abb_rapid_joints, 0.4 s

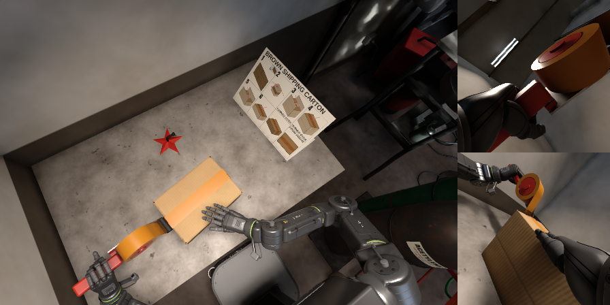R joints 28 31 -67 129 2 -64 43, 396 33 913, 27 20 -94, 74 58 34, 25, tips 46 87 63, 22 120 81, 3 129 85, -15 121 82, -34 103 72. L joints 4 9 35 86 -34 61 36, 508 402 1036, 98 0 20, 19 33 -93, 0, tips 11 -21 105, 15 -26 80, 4 -25 71, -5 -24 69, -15 -25 68. Torso joints 763. Base. Camera 375 111 1821, 25 -25 -94, -53 -85 8
T_ROB_R: MoveAbsJ [27.5,30.8,-66.7,128.7,1.7,-63.5,43.4], vmax, fine, tool0;
T_ROB_R: g_MoveTo 24.9;
T_ROB_R: Set_thumb [46.3,87.4,62.7];
T_ROB_R: Set_index [22.3,120.5,81.1];
T_ROB_R: Set_middle [3.3,129.3,85.3];
T_ROB_R: Set_ring [-15.0,121.4,81.7];
T_ROB_R: Set_little [-33.7,102.8,71.9];
T_ROB_L: MoveAbsJ [4.3,8.8,34.9,85.5,-33.9,61.2,35.6], vmax, fine, tool0;
T_ROB_L: g_MoveTo 0.0;
T_ROB_L: Set_thumb [11.5,-21.1,105.4];
T_ROB_L: Set_index [14.8,-25.9,79.6];
T_ROB_L: Set_middle [4.4,-24.6,70.9];
T_ROB_L: Set_ring [-4.8,-24.2,69.2];
T_ROB_L: Set_little [-14.8,-25.0,67.8];
Set_torso [762.7];
Set_base [0.0,0.0,0.0];

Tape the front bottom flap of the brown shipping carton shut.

T_ROB_R: MoveAbsJ [28.6,30.3,-67.0,127.3,5.2,-65.4,42.7], vmax, fine, tool0;
T_ROB_R: g_MoveTo 10.1;
T_ROB_R: Set_thumb [45.6,87.6,62.8];
T_ROB_R: Set_index [22.3,114.4,88.1];
T_ROB_R: Set_middle [4.0,105.8,103.5];
T_ROB_R: Set_ring [-14.1,117.3,86.7];
T_ROB_R: Set_little [-33.0,103.1,71.8];
T_ROB_L: MoveAbsJ [4.0,7.0,31.9,85.3,-24.4,57.8,32.5], vmax, fine, tool0;
T_ROB_L: Set_thumb [13.6,-30.8,104.4];
T_ROB_L: Set_index [14.7,-25.0,78.7];
T_ROB_L: Set_middle [4.6,-22.4,65.4];
T_ROB_L: Set_ring [-3.9,-24.3,66.3];
T_ROB_L: Set_little [-12.8,-22.3,62.4];
Set_torso [761.7];
